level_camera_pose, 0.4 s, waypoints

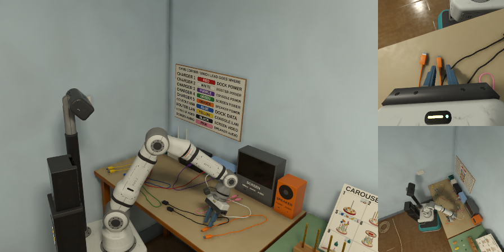R 120 932 1213, -37 91 -21, -52 -1 85, 25. Base. Camera 970, 1 36 93, 100 -3 0
R530733553463591479448499585025 B500500500

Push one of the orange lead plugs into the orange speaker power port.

R528737551463590478447499585024
